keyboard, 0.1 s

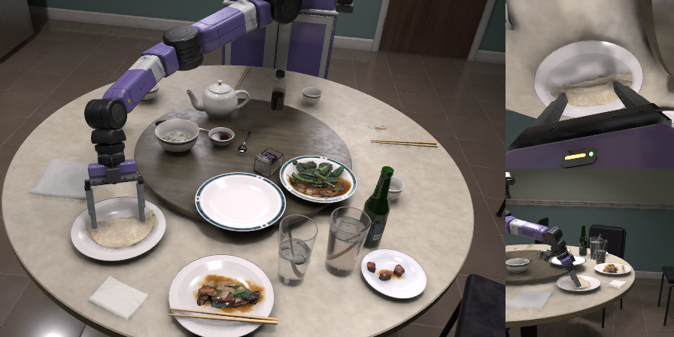R -280 825 888, 12 90 -42, 95 2 30, 104. Camera 822, 4 59 81, 100 -6 0

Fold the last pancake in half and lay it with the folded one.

-
